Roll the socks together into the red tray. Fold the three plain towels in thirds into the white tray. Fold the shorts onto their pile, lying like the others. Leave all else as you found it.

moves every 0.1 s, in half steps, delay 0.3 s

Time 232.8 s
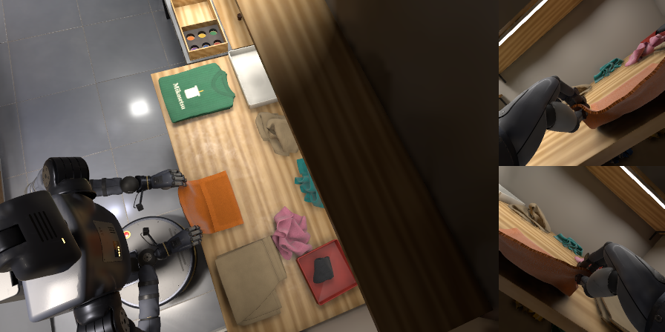C571 R472821281556577531567436538000t518550621i523558626m504553623r488551622l473553609e439793177 L453821333563577513425564485000t515451621i522443625m504445624r487449622l472447609e328779310

R536482514484498527500t503528481 L535484512494500532500
R537484515484498527500 L537486512494502532500
R537488515484498527500 L539488514495502531500
R539490517484498527500 L540490515495502531500
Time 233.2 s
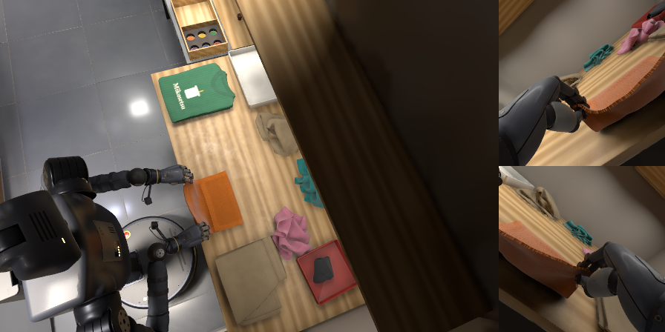C571 R479816284538590522578456544000t518550621i523558626m504553623r488551622l473553609e446793180 L459816336543590509412544482000t515451620i522443625m504445624r487449622l472447609e337786313

R540494515485500529500 L540496513495502534500
R540498515485500529500 L542500514495500534500
R543504516484500527500 L542504514494500532500
R543508516484500527500e548486549 L543508516495500531500m500510495
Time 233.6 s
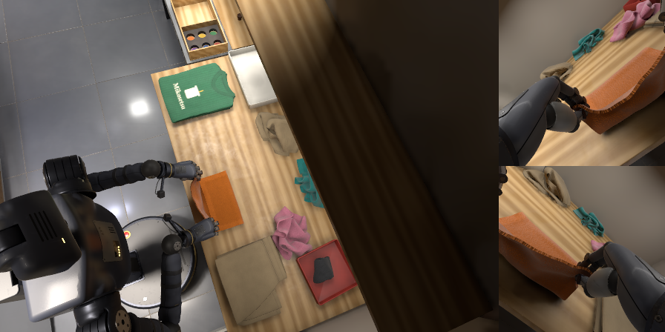C571 R486814287519597511584478549000t518550621i523558626m504553623r488551622l473553609e454793189 L467814338522597504404522482000t515451620i522443625m504445624r487449622l472447609e355794321

R543512516484500527500 L543512516495500531500
R544514517484500527500 L543514516495500531500
R541516517485500529500 L543516516495500531500r500501500
R540518515485500529500 L542518514495500531500
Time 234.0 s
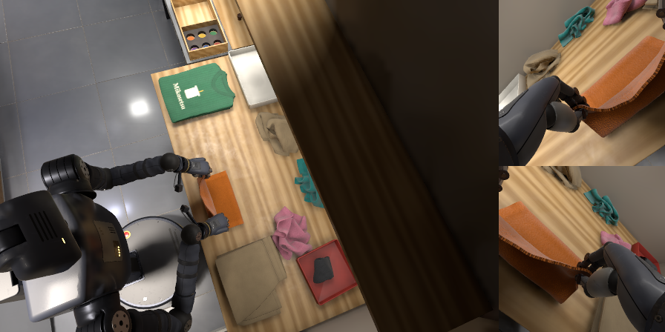C571 R495816290499600499586501551000t518550621i523559626m504553623r488551622l473553609e463791199 L475816342498600500402498482000t515451620i522443625m504445625r487449622l472447609e377797330

R536520514485502526500 L537520512495498531500t506471482e581476525
R535524512485502526500 L536524511495498531500e572470530
R533530511485502526500 L532530512495498528500e568470526
R530534511485504526500 L530534511495498528500e564470521
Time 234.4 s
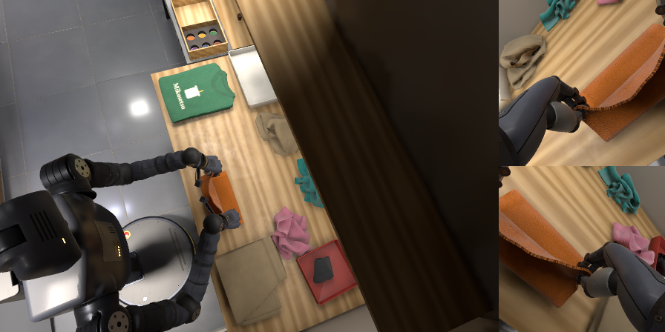C571 R503819293478597487583526549000t518550621i523559626m504553623r488551622l473553609e471787210 L483819345475597495405475482000t515451620i522443625m503445624r487449622l472447609e397795335

R528536510487504522500 L528536510494496527500e558468521
R524534509489502521500 L524534509495496525500e554468514
R518528505492502515500 L517528507497498518500e541476507
R510520502494502511500 L510520502499500511500e527482506
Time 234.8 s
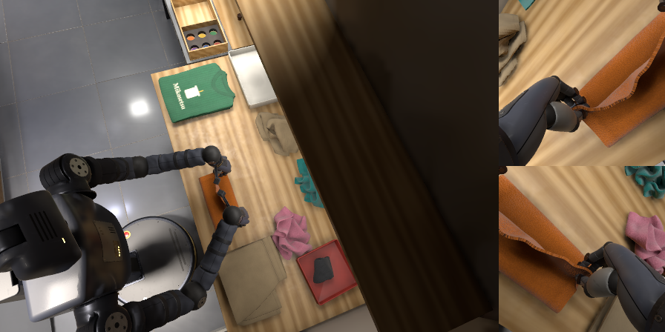C571 R509826295459588478577547543000t518550621i523559626m504553623r488551622l473553609e476782221 L490826347455589491413454482000t515451621i522443625m503445625r487450622l472447609e412788341

R503510500 L504510502
R500502500 L501502502500498500500
hold
hold
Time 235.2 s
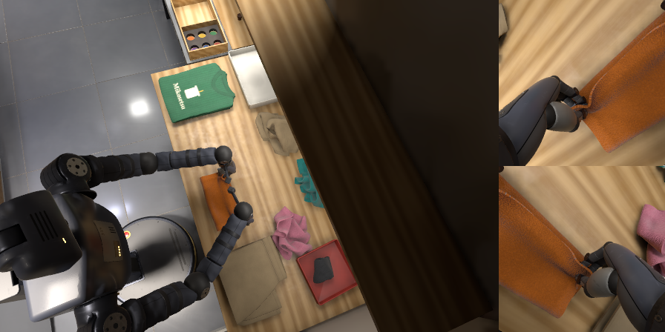C571 R512831296449582473572557539000t518550621i523559626m504553623r488551622l473553609e478777229 L492831348444582488420443483000t515451621i522443625m503445625r487450622l472447609e421783343

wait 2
R501500502 L500500500
R503502500 L501500502
L503500500
R501500502t503528482 L503500500
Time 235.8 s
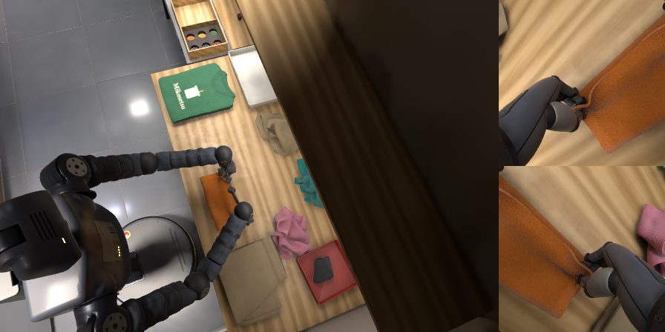C571 R512831296450582473572557539000t518550621i523559626m504553623r488551622l473553609e479777230 L493831348444582488420443482000t515451621i522443625m503445625r487450622l472447609e421782343

R501498502t501520489i496480492m500495499r500501500l499501500 L503500500t504480488i498519492m502508496r500498500l500499500
R501498502t499500499i497491497m500501501r500506500l499505500 L503498500t501499499i499507497m501501499r500494500l500494500
R503498500t498487503i498499499m500505502r500508500l500506500 Lt500513503i499500499m501497500r500492500l500493500
R503496500t498483504i499501499m501508503r500507500l500507500 L501496502t499516504i498498500m500495501r500492500l500494500
